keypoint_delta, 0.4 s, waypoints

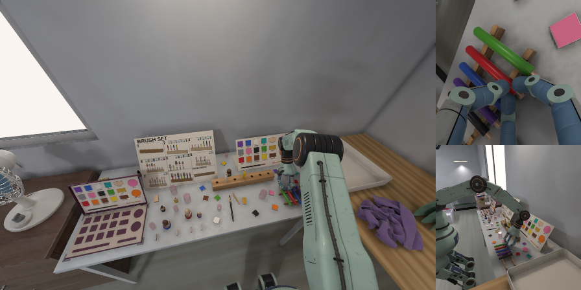R 386 713 439, 11 84 -53, -16 54 83, 7, tips 0 -7 146, 13 7 146, -11 6 146. Base. Camera 730, 0 67 75, 100 0 0

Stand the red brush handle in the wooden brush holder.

R500487500499504506501497495t500505497i491496496m509495496
